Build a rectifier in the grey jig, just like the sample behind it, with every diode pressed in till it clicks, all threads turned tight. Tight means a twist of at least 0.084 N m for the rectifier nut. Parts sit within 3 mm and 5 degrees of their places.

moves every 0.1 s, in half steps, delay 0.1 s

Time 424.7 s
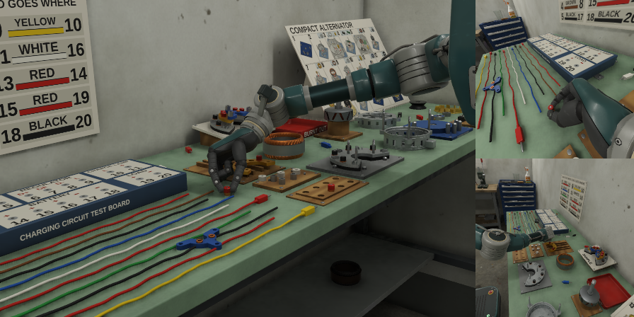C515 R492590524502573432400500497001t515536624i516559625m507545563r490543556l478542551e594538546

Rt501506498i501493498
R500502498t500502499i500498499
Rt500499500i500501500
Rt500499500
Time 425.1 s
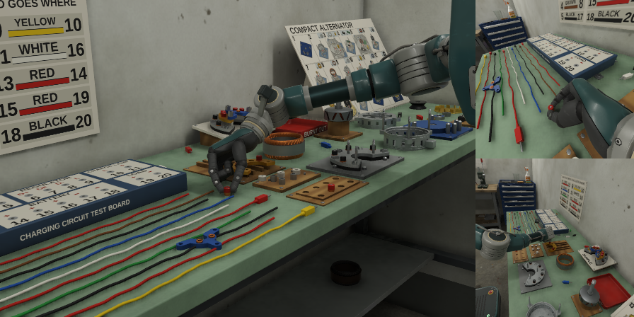C515 R492591524502573432400500497002t516536624i516560625m507545563r490543556l478542551e594538546

Rt500498500i500502500
Rt500498500i500503500
Rt500493500i500506500m500500502r500499501l500499501
Rm500501504r500499502l500500503
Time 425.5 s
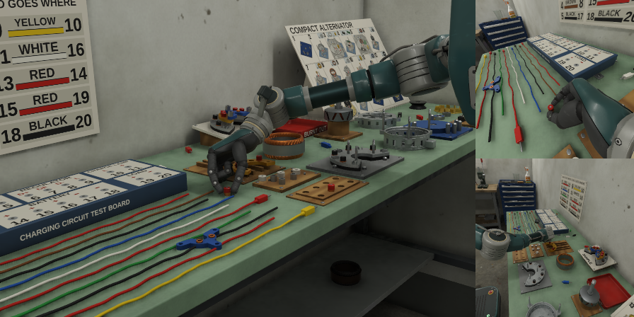C515 R492591524502573432400500497006t515533624i516563625m507545563r490543556l478542551e594538546

Rm500499505r500498506l500499504
Ri499501500m500498507r500499504l501497504
Rr500497504l501498505
Rm500499505r500498503l501499503
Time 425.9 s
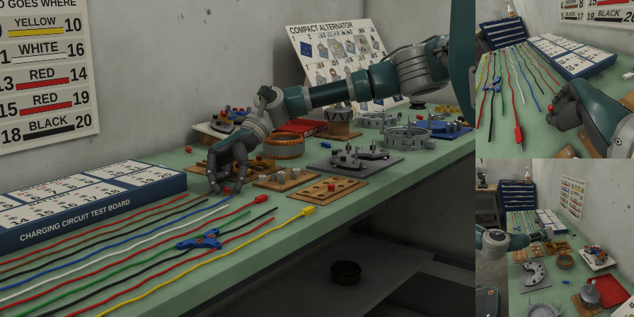C515 R492591524502573432400500497013t515528624i515567625m507544570r490541561l478539556e594538546

Rr500499503
Rl500500502
Rm500500501
Rr500501501
Rr500501501
R502498498r500501501
hold
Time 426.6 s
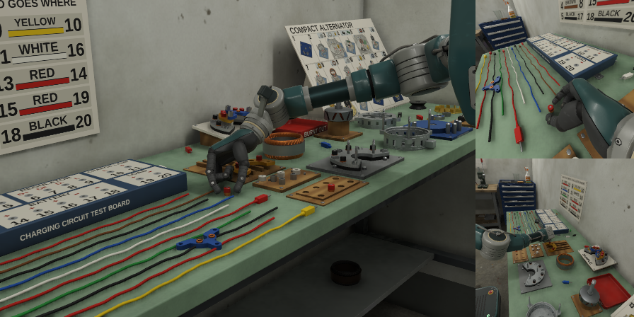C515 R492591524502573432400500497013t515527624i515567625m507543574r490540565l478539560e594538546

Rr500500501
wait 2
R500486498
R500472498
R500468498
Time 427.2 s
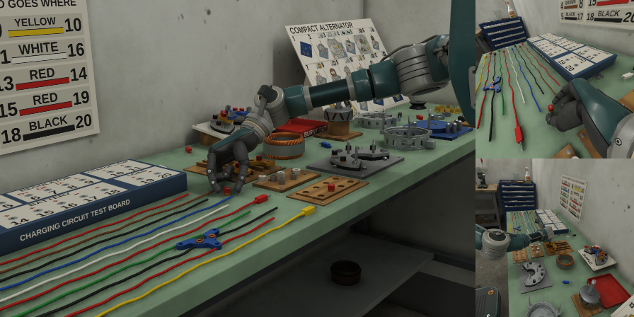C515 R492589524502573432400500497013t515527624i515567625m507543574r490540566l478539560e595537547

R502474496
R502484496
hold
hold
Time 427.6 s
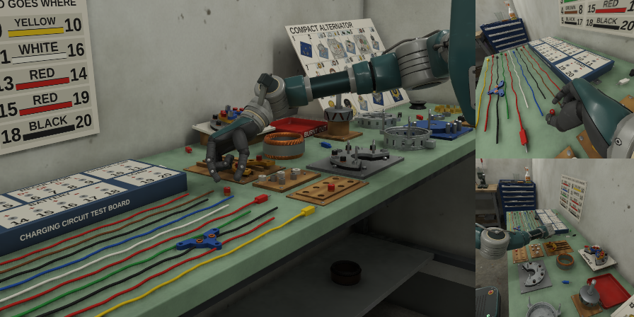C515 R492584524502573432400500497013t515527624i515567625m507543574r490540566l478539560e595535548

Rt500499500
Rt500495501i500505502m499500505
Rt499484502i501517502m498505522
Rt500471501i504528501m498527543
Rt500467498i507530498m500551545
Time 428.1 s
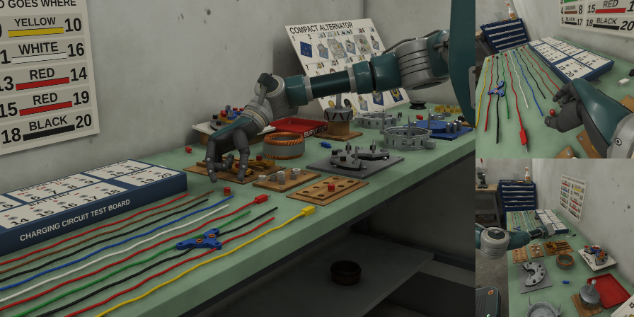C515 R492584524502573432400500497029t515517626i516579627m505544588r490540566l478539560e595535548

Rt500476496i505521496m501552527
Rt500488497i505510497m501539507
Rm501519500
hold
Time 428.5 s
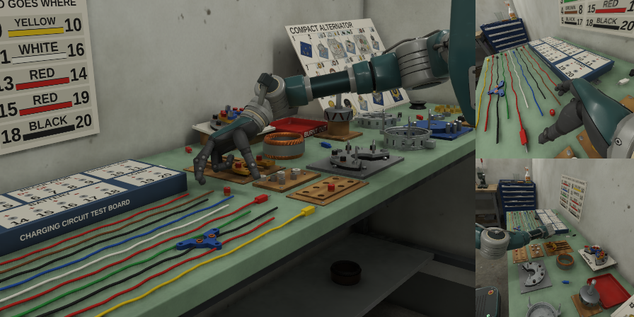C515 R492584524502573432400500497096t515489623i523605624m506604625r490540566l478539560e595535548

hold
R500488496502500500500t500509501i500490501m500493500
R502478496504502500500t500515501i500484501m500488499
R502480494512508497500t500515501i500485501m500489500
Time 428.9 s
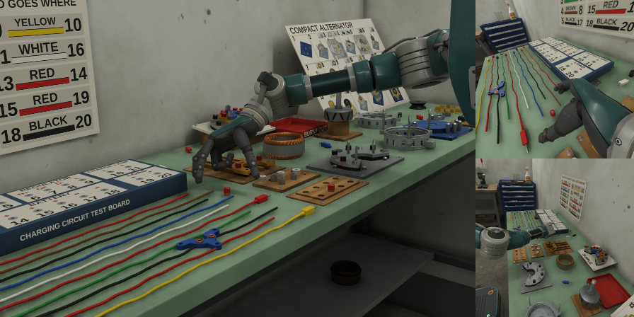C515 R492582524502574433400500498086t515497624i524596625m506600625r490540566l478539560e596534549

R502490494518512495500t500512500i500487500m500488500
R502494492522512495500t500512500i500487500m500487500e507458516
R502498494522512495500t500514500i500488500m500488500
R502496492522514497500t500512500i500488500m500488500
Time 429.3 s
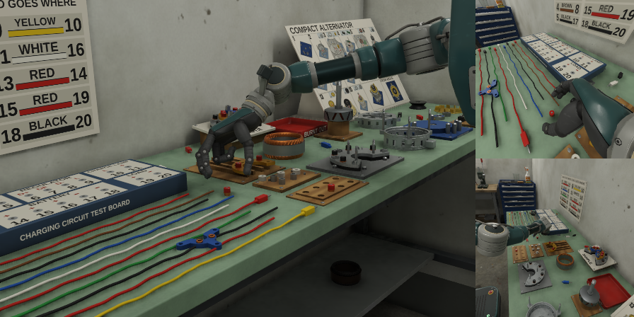C515 R492581524499583444400504507054t515513624i524579625m506584625r490540566l478539560e598526552

R502496494522514497500t500510500i500488500m500488500
R502496494522512495500t500509500i500490500m500488500
R502498492522512495500t500509500i500495500m500489500
R501498490522514495500t500503499i500497499m500498499
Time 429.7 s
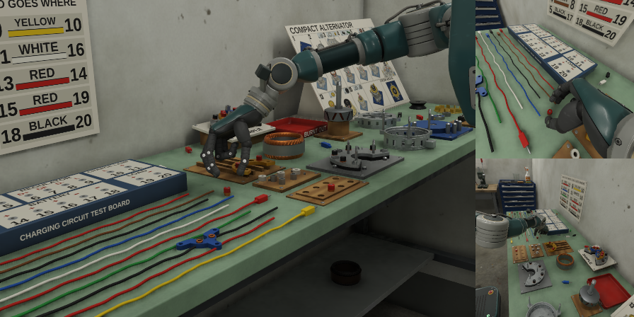C515 R493581524497591458402505517028t515525625i524567625m506569625r490540566l478539560e597517554

R502498492522514495500t502518495i499489497m500491497r500501498l501500498
R502498492522514495500t500502500i500499500m500497500r500501500l501500500
R502498492522514495500t501512497i499496499m500493499r500500499l500500499e482474495
R502498492522514495500t499493503i501505502m500502502r500500501l500500501e480480493
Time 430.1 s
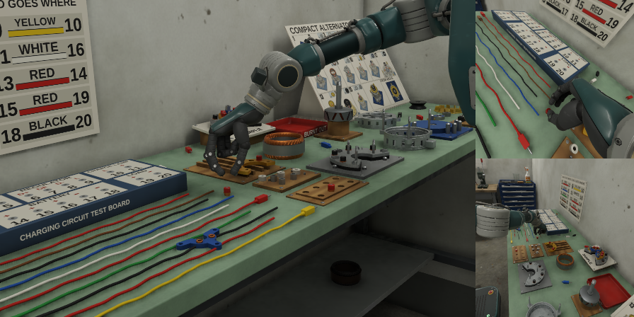C515 R493581523497596473404505528014t516534623i523562624m506564624r490541565l479539559e594510553

R502498494522512497500t499495501m500502501e480482493
R502500492522512497500t499493502
R500500492522514495500i500501500
R500498492522514495500
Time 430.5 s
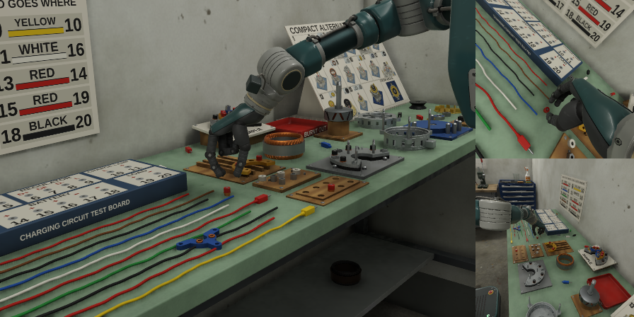C515 R493581523498599489407502538021t515529624i524565626m506565625r490541566l479539560e589507551

R500500492522512495500
R500510494514508497500
R502518496508504498500
R504514498
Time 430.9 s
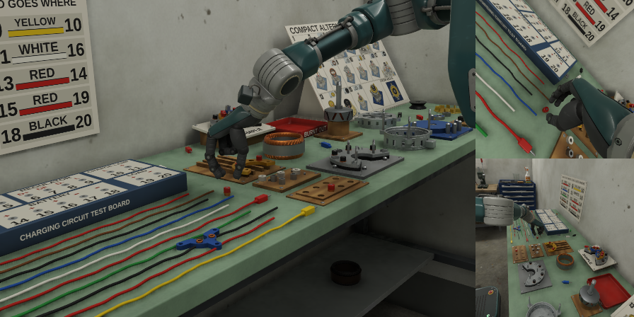C515 R493583522500600500410500544022t515528624i524565625m506565625r490541566l479539560e585507549

hold
R500500496
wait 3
R496510496
R492522494
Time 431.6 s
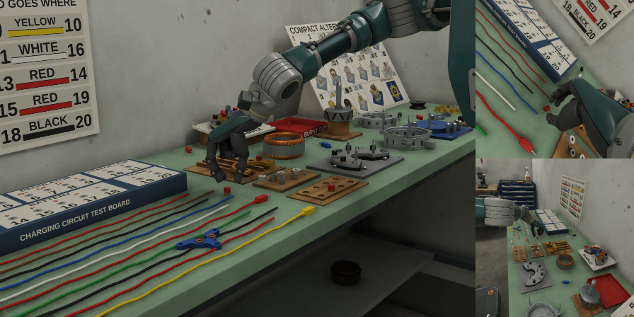C515 R493584522500600500410500544022t515528624i524565625m506565625r490541566l479539560e584508549

R494526494
R498522496
R500514498
hold
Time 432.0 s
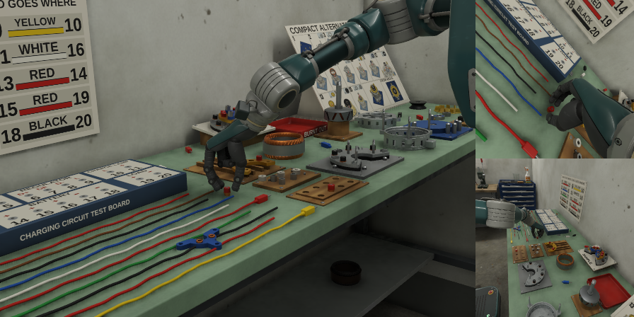C515 R492589522501600500410501544022t515528624i524565625m506565625r490541566l479539560e583511548

hold
Rt500504500i500497500m500497500
Rt500506500i500495500m500495500
Ri500495500m500495500
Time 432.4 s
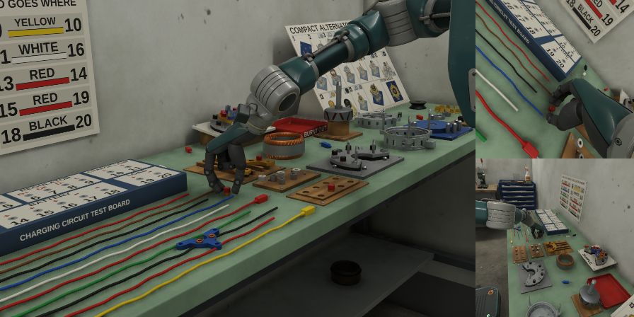C515 R492590522501600500410501544016t515532625i524562625m506563625r490541566l479539560e583511548

Rt500505500i500495500m500495500
Rt500505500i500495500m500495500
Rt500505500i500495500m500495500
Rt500500499i500494500m500500499
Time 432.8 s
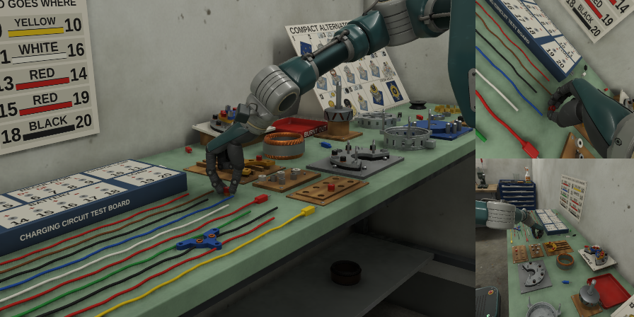C515 R492590522500600500410500544008t515535625i524557626m506559626r490541566l479539560e583511548

Rt500504499i499498500m500498499
Rt501509497i499498498m500496498r500500499l500500499
Rt501513496i499498498m500494498r500500497l501500497
Rt501510497m500495498
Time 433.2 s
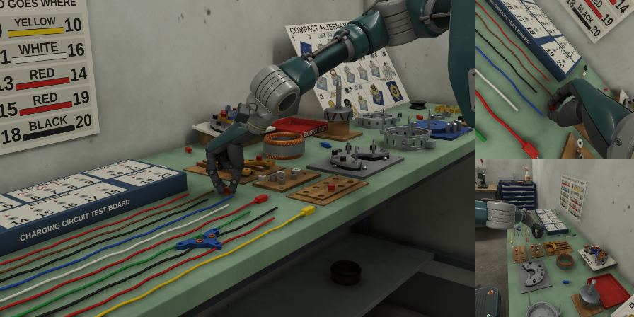C515 R492590522501600500410500544006t515537624i524556625m506558626r490541565l479539559e583511548

Rt501508498r500500497l501500497
Ri499496499r500500497l500500498
Rl500500498
Rt500509497r500500497l500500498
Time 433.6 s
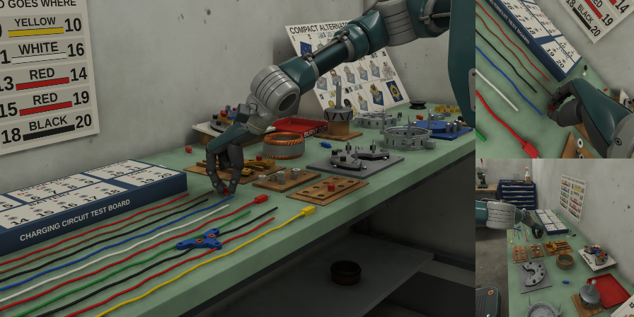C515 R492590522501600500410500544006t515537625i524556625m507558626r490540561l479539555e583511548

R500496498l500501498
R500482500r500500497l500501498
R500466504l500501498
R503452522r499501498l500501498
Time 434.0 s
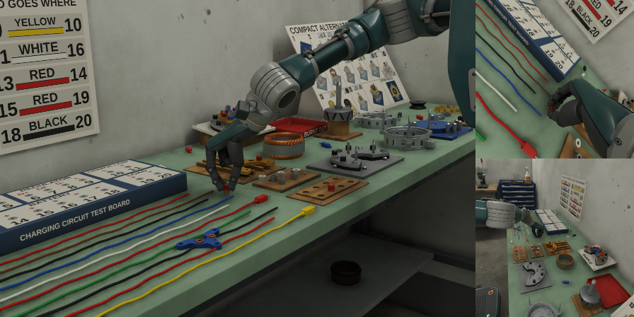C515 R492586522500600500410500544005t515537624i524556626m507558626r491540558l479540553e583510549

R508448544e527464515
R512462569
R513482587500498500500m499494497r500501499l500501499
R515496595
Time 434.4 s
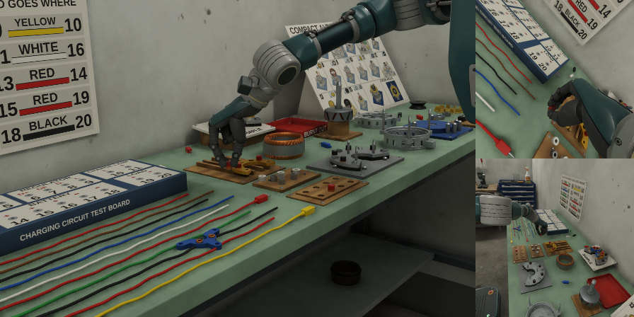C515 R494579536501600500410501543005t515537624i524556626m506558626r490541557l478541551e591504552

R515498595500498500500t500510497r500502499
R512502585i499495498
R510508570500498502500t500511497m500494498
R506516544t501511496e508502504
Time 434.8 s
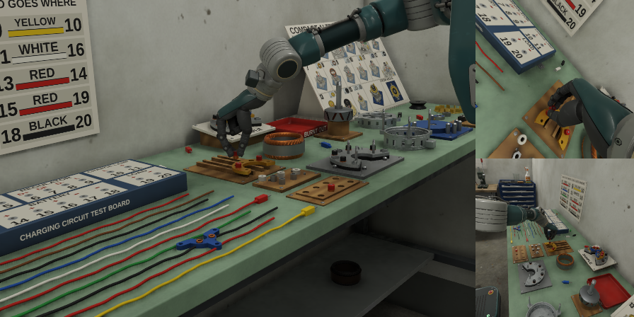C515 R497579555500600499409500542005t515537624i524555625m506558625r490543556l478542551e598505555

R505522518e496500500
R502516504502500500500m500493497e494502498
Re496506498
hold
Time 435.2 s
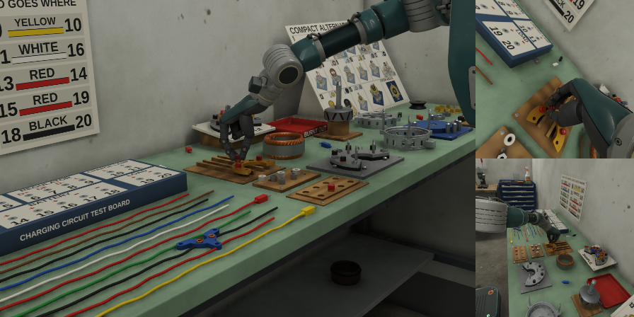C515 R497583558500600500409500542005t515538624i524556625m506558626r490543556l478542551e598505555

R500498496
hold
R500502496
R500506494
R500508494
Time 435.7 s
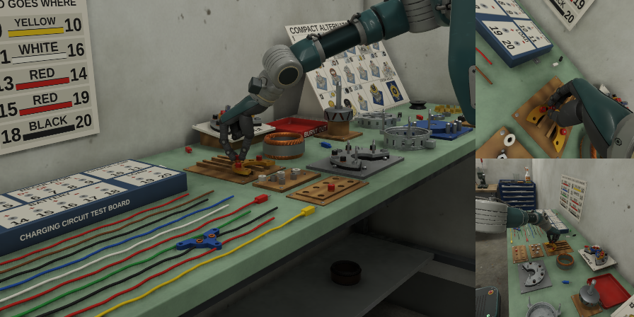C515 R497583558500600500409500542005t515537624i524556625m506558626r490543556l478542551e597506555

R500506496
hold
hold
R500500496
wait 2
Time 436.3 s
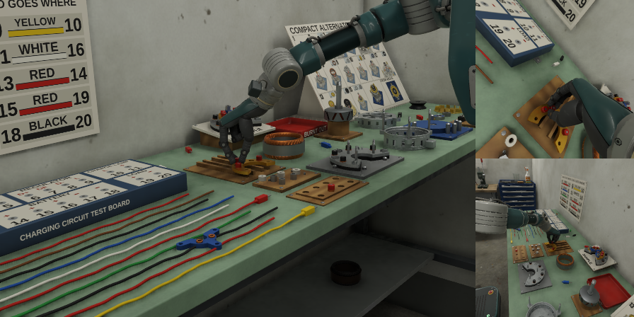C515 R497584557500600500409500542005t515537624i524556625m506558626r490543556l478542551e597506554

Rt500508498i499496499m500494498
Rt500503499i500499499m500498499
Rt500499500i500501500m500501500
Rt500499500i500502500m500502500
Rt500499500i500502500m500502500
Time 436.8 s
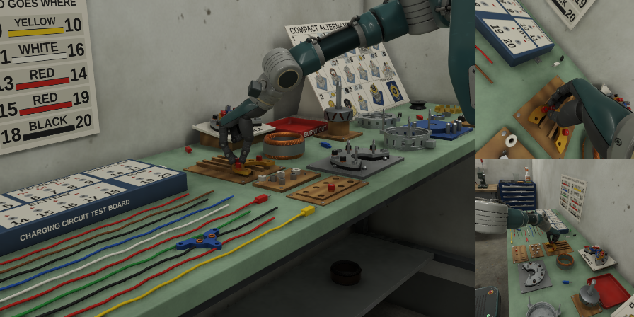C515 R497584557500600500409500542007t515536624i524557625m506559626r490543556l478542551e597507554

Rt500498500i500503500m500502500
Rt500494500i500506500m500505500r500499501l500499501
Rr500499502
Rm500502499r500498506l501498505
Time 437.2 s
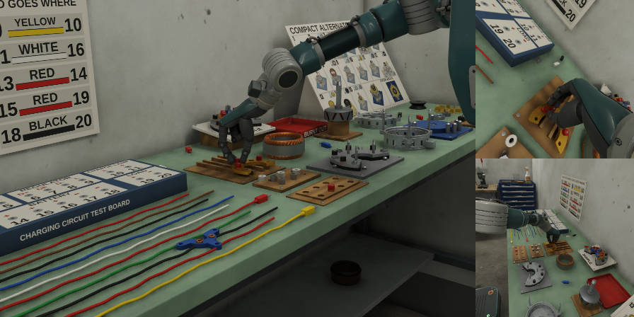C515 R497584557500600500409500542015t515532624i524561625m506564626r490542556l478541551e597507554

Rr500499504l501499503
Rl501499506
Rr500498503
Rr500498503l500499504
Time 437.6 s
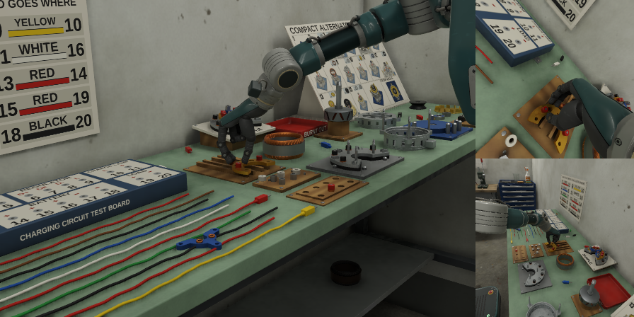C515 R497584557500600500409500542019t515530624i524564625m506564625r490541561l479540557e597507554

Rr500499503
Rr500500502
hold
R500490496r500501501
R500482496r500501501
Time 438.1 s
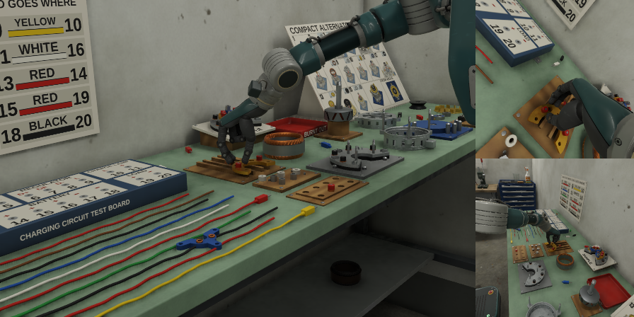C515 R497584557500600500409500542019t515530624i524564625m506564625r490539565l478539559e597507554

R500480498
R502482498
hold
R500494496
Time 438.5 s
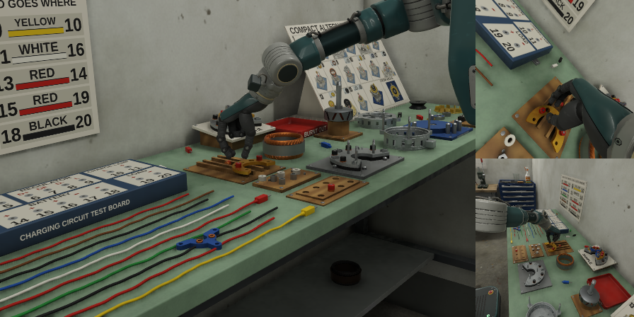C515 R497581557500600500409500542019t515530624i524564625m506564625r490540566l478539559e598505555

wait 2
Ri499501500
Rt500495501i499507502m500497498
Rt500483502i498520503m499485486
Rt500469501i497532501m499478467
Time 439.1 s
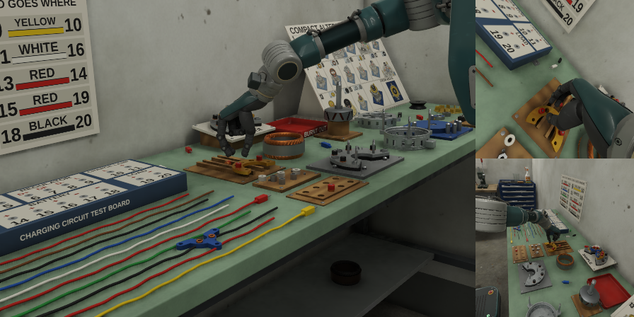C515 R497580557500600500409500542023t515527625i523568627m506562623r490540566l478539559e598505555

Rt500465498i493533497m500483460
Rt500474496i494522495m501494469
Ri495510497m501500484
hold
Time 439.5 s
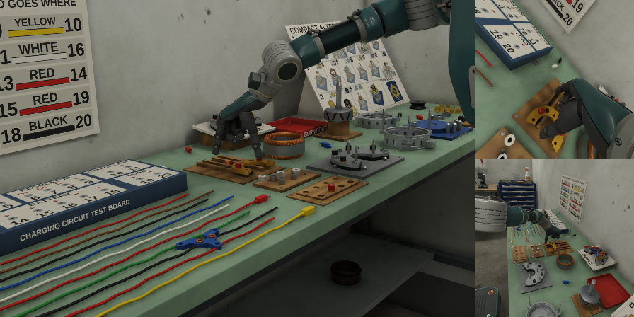C515 R497580557500600500409500542067t515491624i517602625m506542580r490540566l478539559e598505555

Rm500501496
Rm500501497
R500494500t500511502i499489502
R498484504498502500500t500517502i500484502
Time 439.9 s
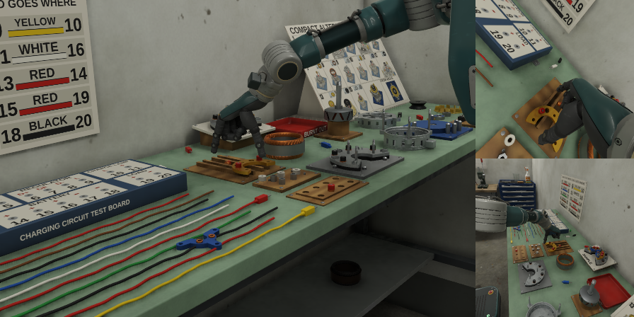C515 R497580557500600500409500542072t515488623i515606624m506543575r490540566l478539559e598505555

R496480508494504504500t500517501i500484501
R497486512488508507500t500512500i500489500
R497496518484510509500t500511500i500489500
R495500520485510511500t500513500i500488500
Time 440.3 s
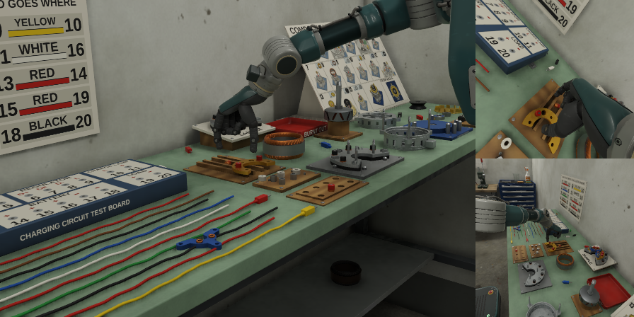C515 R496577559497600495410500544044t515506624i515587625m506543574r490540566l478539559e599504555

R493500518485510511500t500513500i500488500
R493498518484510509500t500510500i500488500
R493498520484510509500t500509500i500489500
R495498520487510511500t500508500i500494500
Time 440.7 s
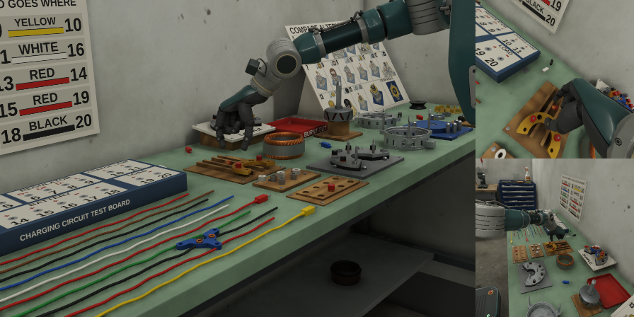C515 R494577564489598483414499552021t515522625i515571626m506543574r490540566l478539559e601508556

R495502518487510511500t500503500i500496500
R495502518484510509500
R495504516484510509500t501506498i501491498m500500499r500500499l501500499
R497506512485510511500t500502500i500499500m500501500r500500501l501500500
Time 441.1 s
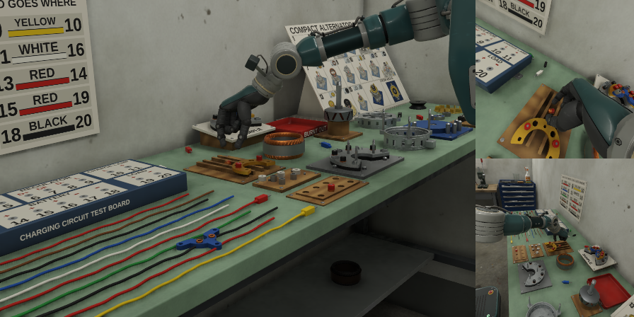C515 R493578569480594473419500558013t515526625i515566626m506543574r490540566l478539559e602512556

R497510512486510509500m500500501
R497514512490508507500m500500501r500500501e496516496
R496520508
R498524504
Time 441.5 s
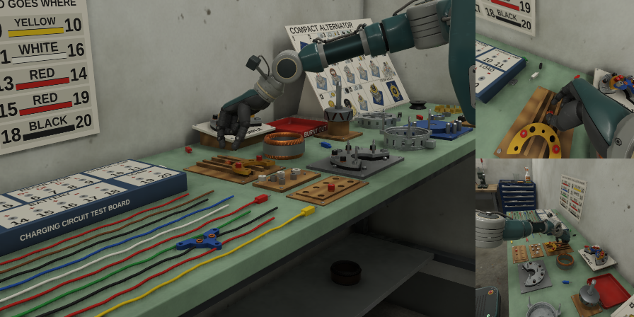C515 R491580572473590466422500563011t515528625i515565626m506544575r490540566l479539559e602516555

R498520500500500500500
R500510498
hold
hold
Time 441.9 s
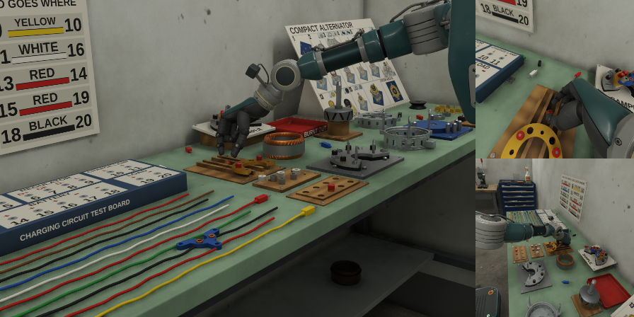C515 R491584572473590466422500563011t515528625i515565626m506544575r490540566l479539559e601518555

hold
hold
R500508496
R498516494
R498520494
